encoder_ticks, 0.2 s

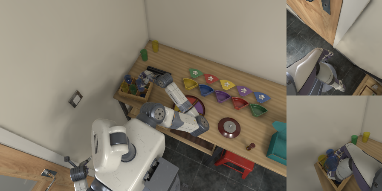R joints -42 21 54 131 64 -55 40, 333 -461 216, 52 48 -71, 68 -74 0, 33, tips 14 14 124, 15 78 126, 7 45 63, -10 43 56, -22 41 51. L joints -6 33 -27 135 22 -91 122, 355 129 96, 12 -71 -70, -34 -69 64, 96, tips 15 12 123, 21 -106 124, 4 -106 125, -13 -107 122, -28 -104 102. Torso joints 851. Base. Camera -182 72 1430, 32 -33 -89, -84 -53 -10
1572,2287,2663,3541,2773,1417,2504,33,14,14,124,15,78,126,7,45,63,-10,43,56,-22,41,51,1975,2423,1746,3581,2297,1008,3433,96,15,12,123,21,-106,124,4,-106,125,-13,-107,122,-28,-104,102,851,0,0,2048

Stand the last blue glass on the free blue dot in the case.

1574,2271,2639,3522,2765,1440,2476,18,16,29,122,16,62,124,7,45,63,-10,43,56,-21,41,51,1974,2423,1746,3581,2297,1009,3433,96,15,12,123,21,-106,124,4,-106,125,-13,-107,122,-28,-104,102,851,0,0,2048
